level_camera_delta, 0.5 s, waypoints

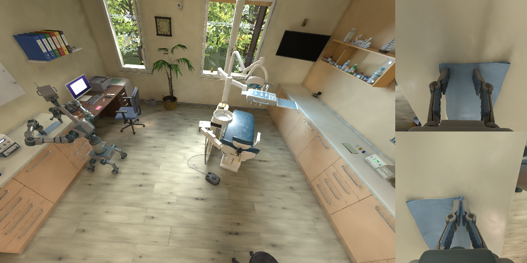R -2017 1499 1712, -2 100 0, 99 2 -14, 2. L -2072 1504 1437, 1 100 0, -99 0 13, 46. Base. Camera 2419, 4 68 74, 100 -6 0

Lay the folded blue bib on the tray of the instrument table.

R492477501500500501498 L500502500500500501499 B500500500
